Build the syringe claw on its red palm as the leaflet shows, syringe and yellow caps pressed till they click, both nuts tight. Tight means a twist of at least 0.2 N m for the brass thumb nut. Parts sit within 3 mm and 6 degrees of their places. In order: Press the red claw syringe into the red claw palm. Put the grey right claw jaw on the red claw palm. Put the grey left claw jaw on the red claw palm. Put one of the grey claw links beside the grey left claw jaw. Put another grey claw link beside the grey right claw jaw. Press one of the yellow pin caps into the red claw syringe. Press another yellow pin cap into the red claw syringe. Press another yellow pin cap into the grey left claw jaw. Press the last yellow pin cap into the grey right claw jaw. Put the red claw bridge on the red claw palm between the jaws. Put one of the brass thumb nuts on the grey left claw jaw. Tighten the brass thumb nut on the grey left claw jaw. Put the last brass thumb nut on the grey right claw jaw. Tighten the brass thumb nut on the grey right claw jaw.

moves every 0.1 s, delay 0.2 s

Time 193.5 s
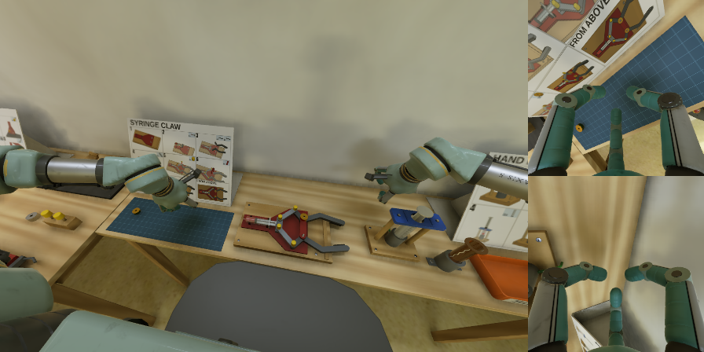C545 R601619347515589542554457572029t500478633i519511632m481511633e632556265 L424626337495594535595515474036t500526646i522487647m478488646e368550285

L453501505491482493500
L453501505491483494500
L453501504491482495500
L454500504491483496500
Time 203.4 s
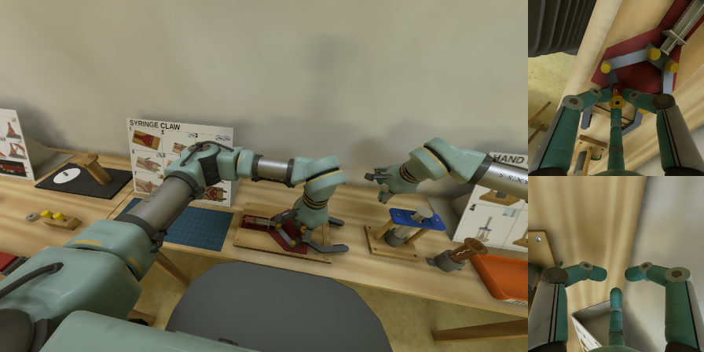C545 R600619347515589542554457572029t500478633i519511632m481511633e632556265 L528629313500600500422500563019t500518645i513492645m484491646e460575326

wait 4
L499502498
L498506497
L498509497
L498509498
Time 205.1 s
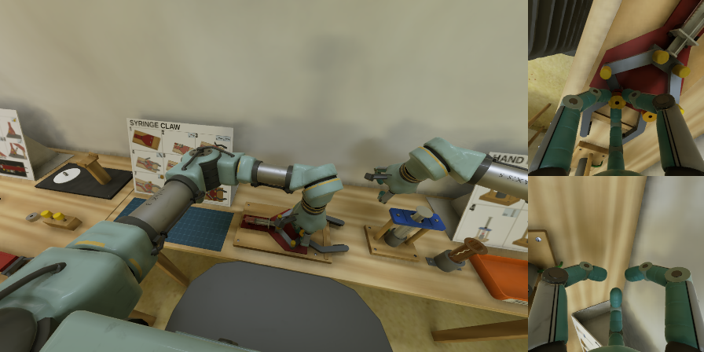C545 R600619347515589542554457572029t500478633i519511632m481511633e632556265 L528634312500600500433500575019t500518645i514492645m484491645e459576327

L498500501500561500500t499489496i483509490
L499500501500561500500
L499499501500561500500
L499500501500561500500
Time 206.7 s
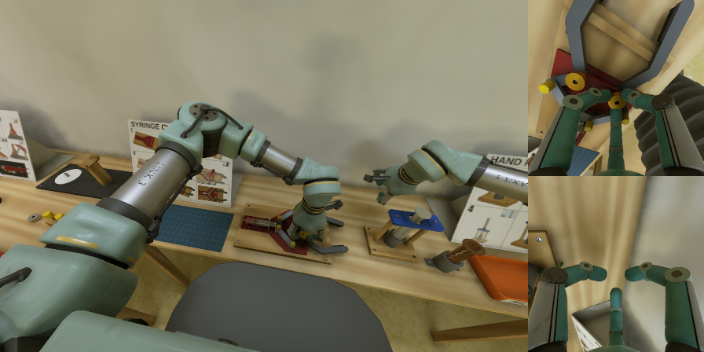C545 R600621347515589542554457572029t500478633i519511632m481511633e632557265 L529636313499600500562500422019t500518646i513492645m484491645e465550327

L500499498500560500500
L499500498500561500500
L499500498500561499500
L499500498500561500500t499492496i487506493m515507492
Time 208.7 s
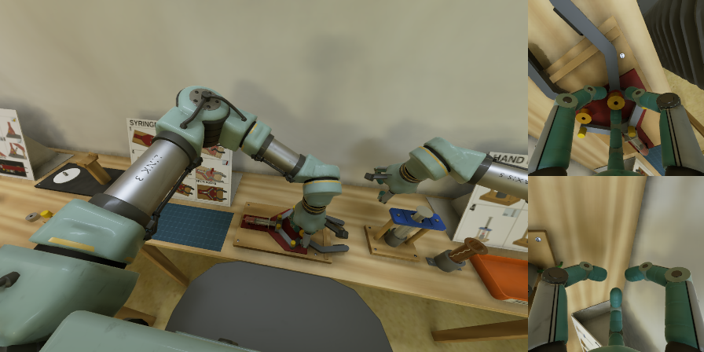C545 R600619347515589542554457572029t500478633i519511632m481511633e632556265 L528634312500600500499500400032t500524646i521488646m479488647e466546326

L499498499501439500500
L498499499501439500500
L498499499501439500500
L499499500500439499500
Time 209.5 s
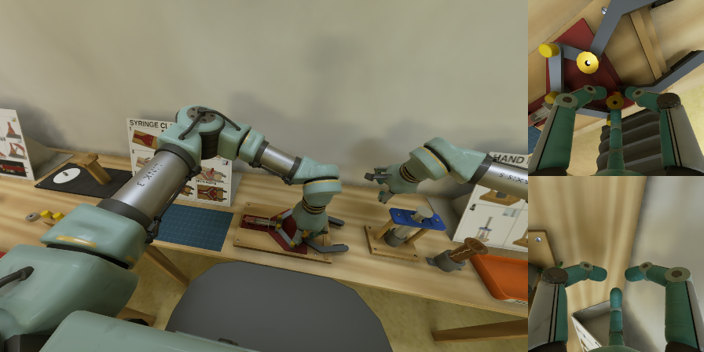C545 R600619347515589542554457572029t500478633i519511632m481511633e632556265 L528634312500600500600500502032t500524646i521488646m479488647e463555328

L499499499500439500500
L499499499500439500500
L499498499501439500500
L498499499501439500500
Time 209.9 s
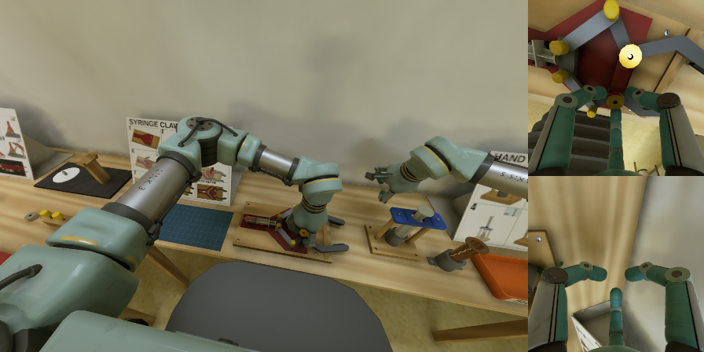C545 R600618347515589542554457572029t500478633i519511632m481511633e632556265 L529633313500600500568500574032t500524646i521488646m479488647e461561328

L498498499500440500500e497522498
L499499499500440500500
L499499500500439500500
L499500499500439500500
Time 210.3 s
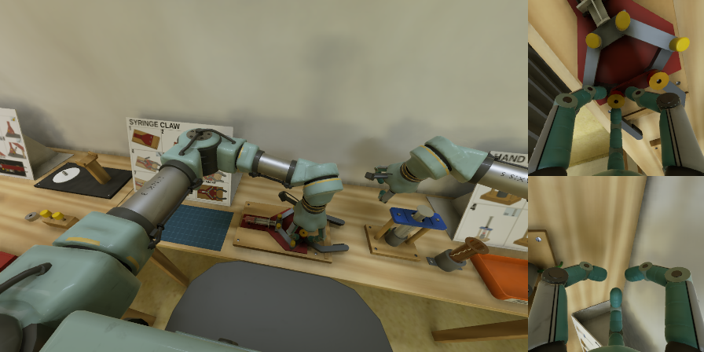C545 R600619347515589542554457572029t500478633i519511632m481511633e632556265 L528634313500600500494500600032t500524646i521488646m479488647e460570327

L499499499500439500500
L499499499500439500500
L499498500501439500500
L499499499501439500500t500496500i496503500m504503500
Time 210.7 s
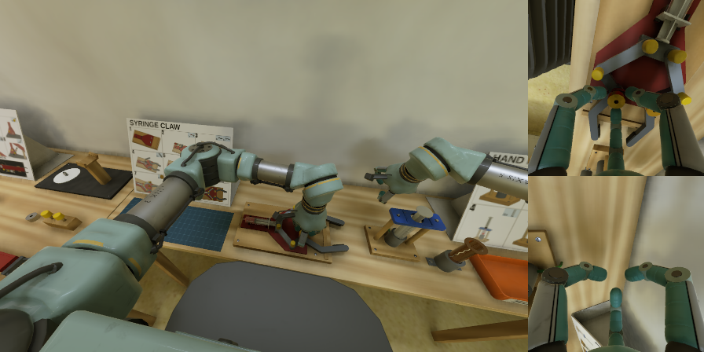C545 R600619347515589542554457572029t500478633i519511632m481511633e632556265 L528634313500600500424500565032t500524646i521488646m479488647e459577326

L499499499500440500500
L499499499500452500500m505503500
L499498500500473500500t500500501i499500500m501500500
Lt500495498i493504497m507504497
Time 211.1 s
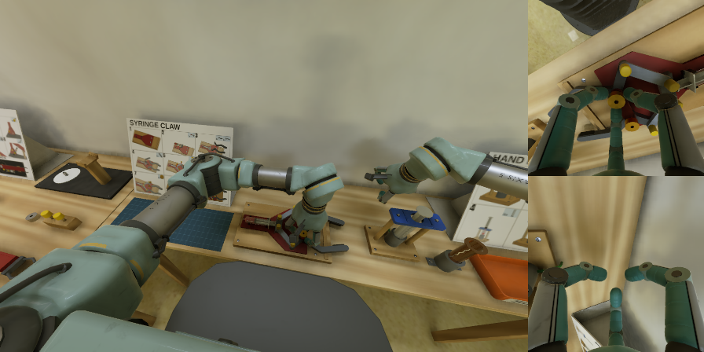C545 R600619347515589542554457572029t500478633i519511632m481511633e632556265 L528634313500600500400500495024t500521646i518490646m483490647e460584324

L499499499t500489495i487508493m514508492
Lt500491496i489506495m511507494
L498498499500500500500t500491496i488507494m513507493
Lt500489495i486508492m514508492
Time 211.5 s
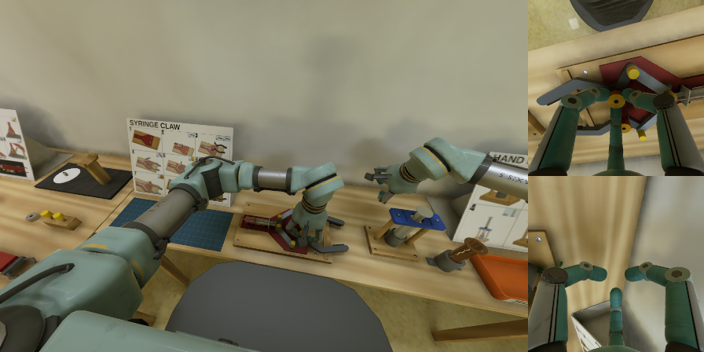C545 R600619347515589542554457572029t500478633i519511632m481511633e632556265 L528634313500600500401500487020t500519645i515491645m485491646e460585324

L499498499500511500500t500488495i484509491m516509491
L499498499500533500500i484510491m516510491
L499498499500551499500t500488495m517510491e499486504
L498498499500558499500t500487494m518510490
L498498499500559500500t500486493i483512490m519510489
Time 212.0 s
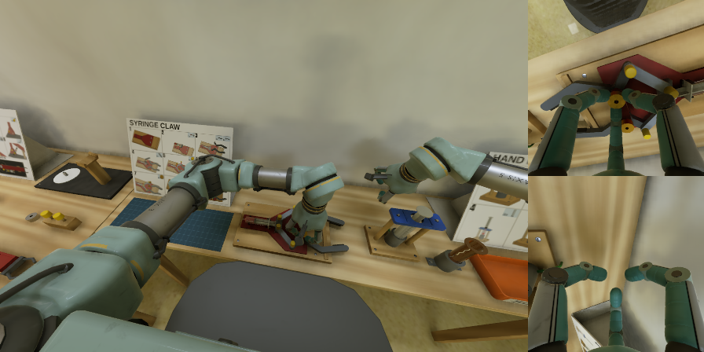C545 R600619347515589542554457572029t500478633i519511632m481511633e632556265 L528634313500600500401500512019t500518646i514490645m485492646e460582325

L498498500500560500500t500484492i482513488m521511487
L499498500500560500500i481514487m522512486
L499498500500560500500i482514488m521512487
L499498500500560500500
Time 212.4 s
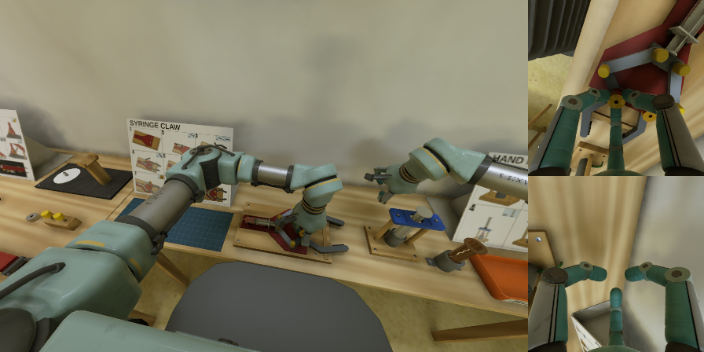C545 R600619347515589542554457572029t500478633i519511632m481511633e631556265 L528635313500600500439500579019t500518645i514490645m485491646e459574327

L499498500500560500500
L499498500500560500500t500485493i483514489m520511488
L499498500500560499500
L499498500500560499500
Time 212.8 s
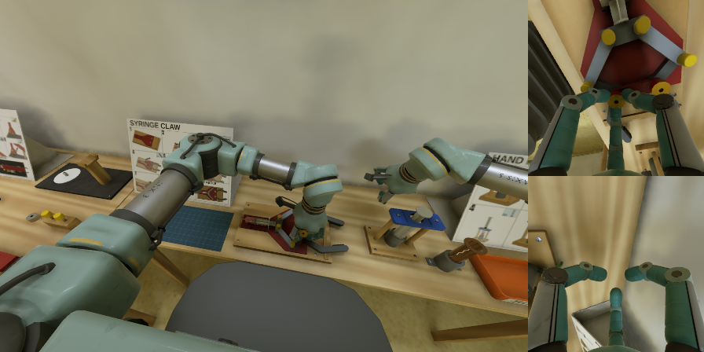C545 R600619347515589542554457572029t500478633i519511632m481511633e632556265 L528635313499600500513500599018t500518645i514490645m485491646e461566328

L499498500500560499500e504487500
L499498500501560500500t500486493i484513489m519511488
L500498500501560500500t500487493m518511489
L500498500500560500500
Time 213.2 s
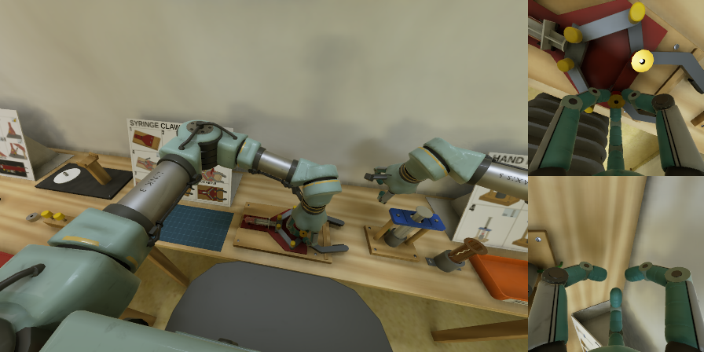C545 R600619347515589542554457572029t500478633i519511632m481511633e632556265 L528635313500600500579500561019t500518646i514491645m486491646e461560328

L500498500500560500500
L500498500500560500500
L500498500500560499500t500485493i482515488m521512487
L500498499500560500500t500484492i482515487m522512486
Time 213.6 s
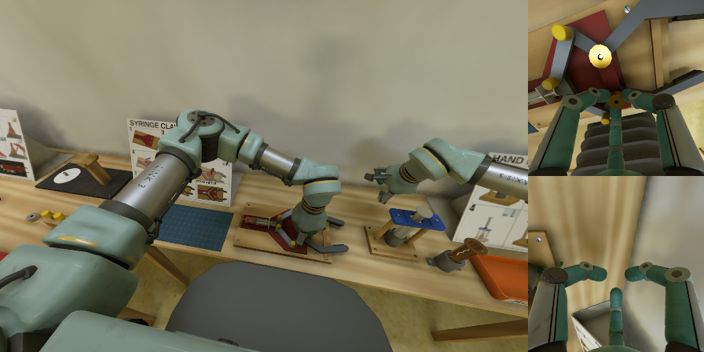C545 R600619347515589542554457572029t500478633i519511632m481511633e632556265 L528635313499600500599501486019t500518645i514491645m485491646e463554328

L500498499500560500500
L500498499500560500500
L500498499500560500500
L500498499500560500500
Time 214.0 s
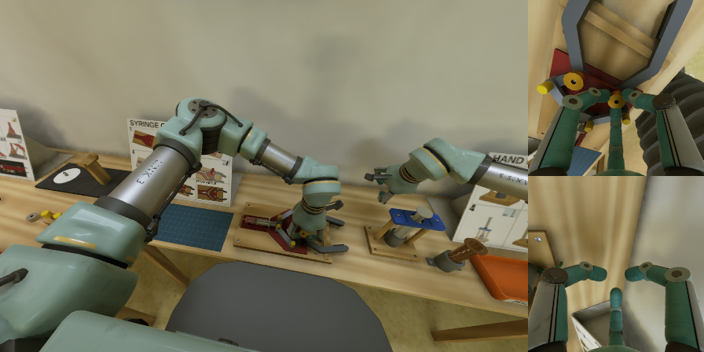C545 R600619347515589542554457572029t500478633i519511632m481511633e632556265 L528635313499600500560501420018t500518645i514491645m485491646e465548327

L500498499500560500500
L500498499500561500500
L499498498500561500500
L499498498500560500500t500492496i491508494m511506494
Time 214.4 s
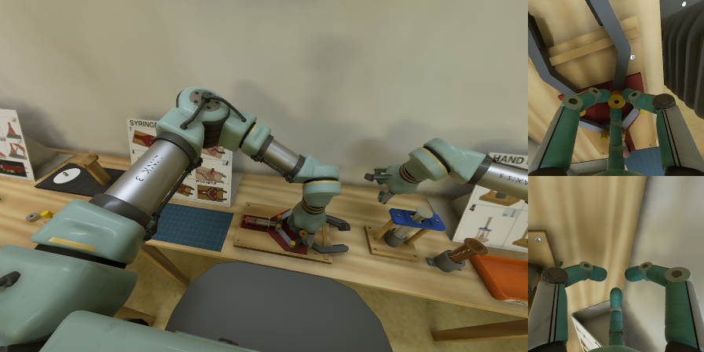C545 R600619347515589542554457572029t500478633i519511632m481511633e632556265 L528635313500600500486500401018t500518645i514491645m485491646e467544326

L499498498500560500500t500500499i499500500m501500500
L499498499500548500500t500502500i501499500m499499500
L499498499500527500500t500502500i502499500m498499500
Lt500503500i503499500m498498500
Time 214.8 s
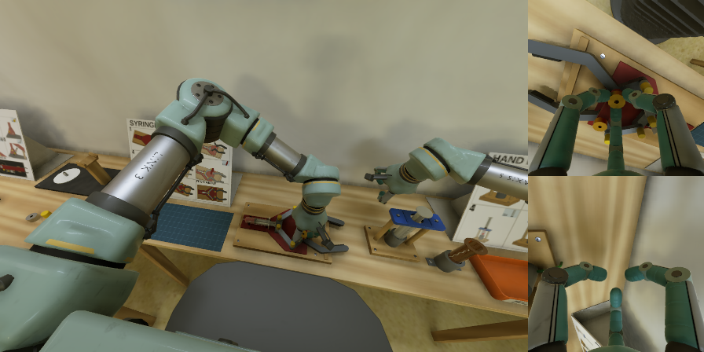C545 R600619347515589542554457572029t500478633i519511632m481511633e631556265 L528635313500600501420500440021t500520646i515490646m484491646e468540325

L498499499t500502500m498499500
L498499499500500500500t500501500
L498499499500497500500i503499500m498499500
L499499499500478500500t500501500m497498500
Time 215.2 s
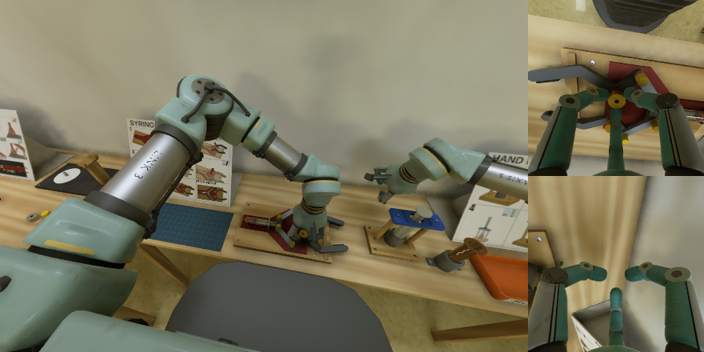C545 R600619347515589542554457572029t500478633i519511632m481511633e631556265 L528634313500600500412500453026t500523646i517489646m482490646e469540325

L499499499500457500500t500501501i503499501e496512503
L499499499500444500500t500502501
L499499499500440499500
L499498500500440499500i501500500
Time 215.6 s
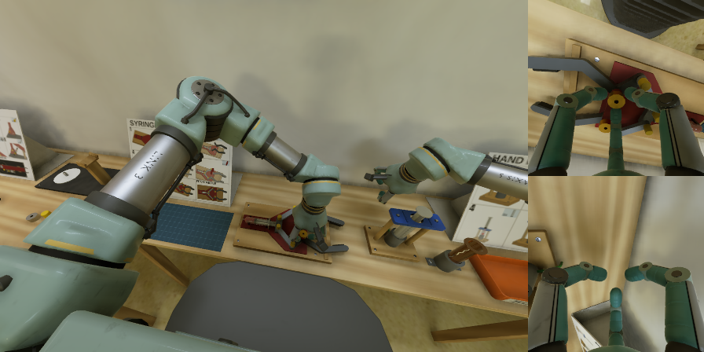C545 R600619347515589542554457572029t500478633i519511632m481511633e631556265 L528634313500600500434500425031t500523646i520488646m479488646e467542325

L499499499500440500500
L499499499500440500500
L499499499500439500500
L498499499500439500500
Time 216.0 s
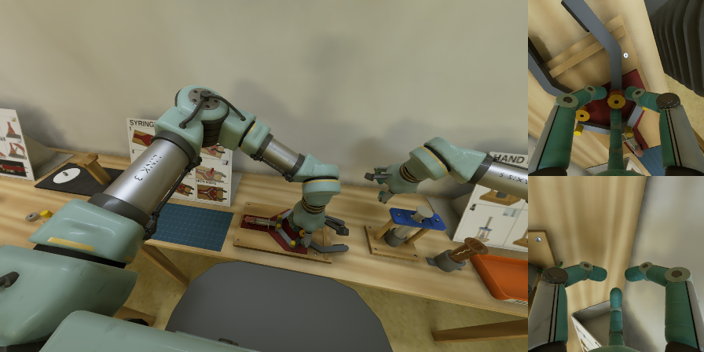C545 R600619347515589542554457572029t500478633i519511632m481511633e632556265 L528634313500600500507500400033t500524647i521488646m479488646e466546326

L499498499500440500500
L499499499501440500500
L499498499501440500500
L499499499500440500500
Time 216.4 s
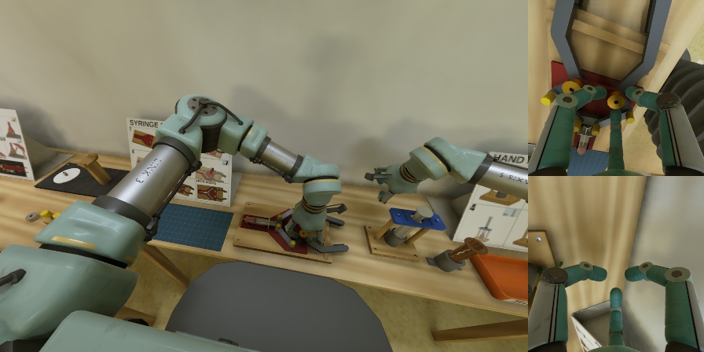C545 R600619347515589542554457572029t500478633i519511632m481511633e632556265 L528634313500600500576500435033t500524647i521488646m479488646e464550327

L499499499500440499500
L499499499500440500500e495519502
L498499499501440500500
L499499499500440500500
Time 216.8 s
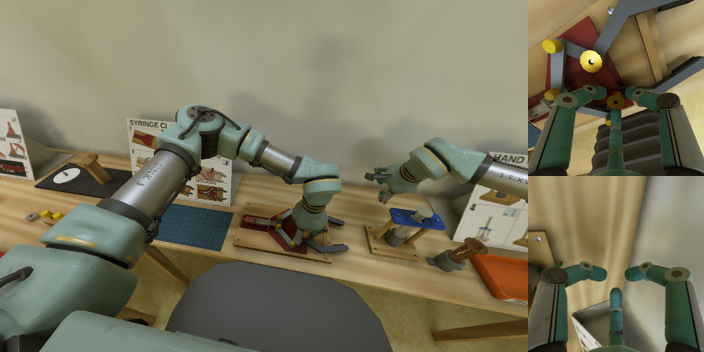C545 R600619347515589542554457572029t500478633i519511632m481511633e632556265 L528634313500600500600500508033t500524647i521488646m479488646e462556328

L499498499501440500500
L499499499500440500500
L499499499500440500500
L499499499500439500500
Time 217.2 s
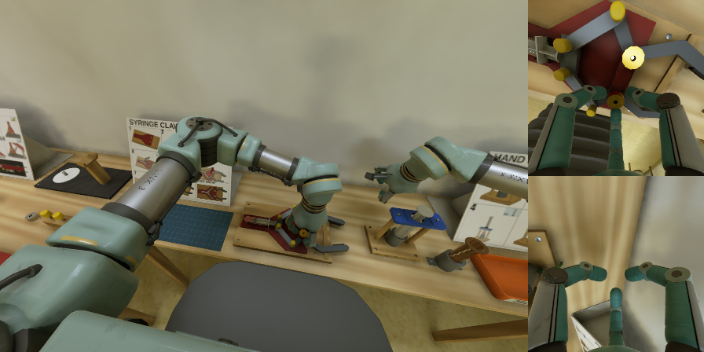C545 R600618347515589542554457572029t500478633i519511632m481511633e632556265 L528633313500600500564500577033t500524647i521488646m479488646e461562328

L499499499500439500500
L499499499501440500500e498523497
L499499499501440500500
L499499499500440500500
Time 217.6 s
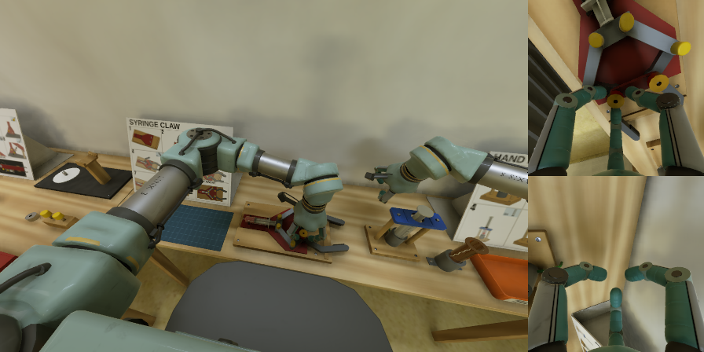C545 R600618347515589542554457572029t500478633i519511632m481511633e632556265 L528634313500600500489500599033t500524647i521488646m479488646e460569327

L499499499500440500500
L499499499500440500500
L499498499501440500500t500496500i497502500m503502500
L499499499501440500500t500495500i496502500
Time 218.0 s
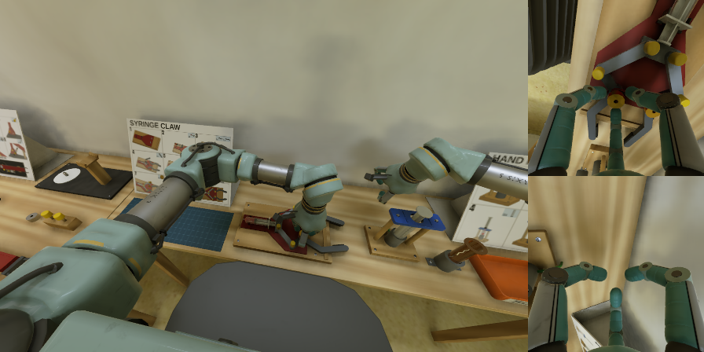C545 R600619347515589542554457572029t500478633i519511632m481511633e632556265 L528634313500600500422500562033t500524647i521488646m479488646e460578326

L499499499500444499500t500495500i496502500m503502500
L499499499500462499500t500496500i496502500m504502500
L499499499500482500500t500496498i495503498m505503498
L499498499t500489495i488508493m512507494
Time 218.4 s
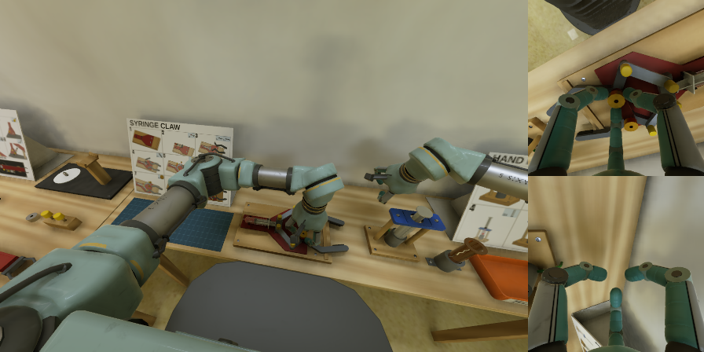C545 R600619347515589542554457572029t500478633i519511632m481511633e632556265 L528634313500600500400500492025t500520647i518489646m482489646e459585324

L499498499500500500500t500487494i484509491m515509492
L499498499t500487494i484509491m514508492
L499498499500513500500t500488494i486508492m513507493
L499498499500533500500m512507493
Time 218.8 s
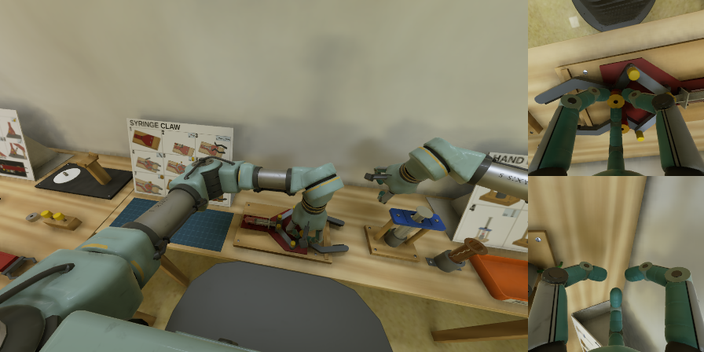C545 R600619347515589542554457572029t500478633i519511632m481511633e632556265 L528634313500600500401500483020t500518646i516491646m485492645e460585324

L499498499500551500500t500489495i487508493
L499498499500559500500i487509492m513505493
L499498499500560500500
L499498499500560500500t500487493i485512490m517506491
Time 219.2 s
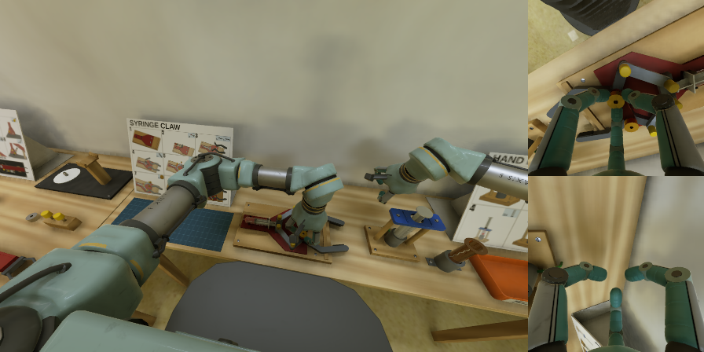C545 R600619347515589542554457572029t500478633i519511632m481511633e632556265 L528635313500600500404500529019t500518646i515490645m484493645e460579325

L499498499500560499500t500485492i483513489m519507489
L499498499500560500500t500483491i481514487m521509488
L499497499500560500500e503484502
L499497499500560500500m521508488
